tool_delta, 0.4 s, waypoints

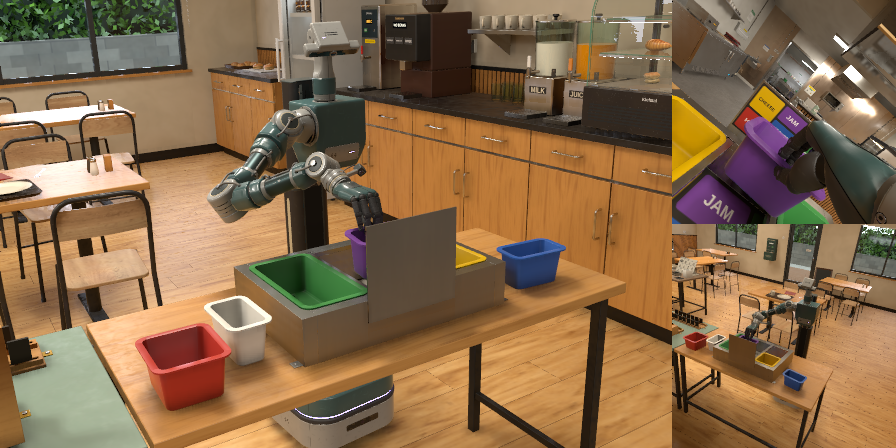R 74 530 1593, 27 88 -38, 56 -46 -68, 0, tips 15 39 124, 21 55 126, 4 52 124, -13 49 121, -27 50 109. Base. Camera 756, -1 31 95, 100 4 0

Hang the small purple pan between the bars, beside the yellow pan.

R513502508499503494500t497517493i499485494m501497499r501495497l500500500 B500500500
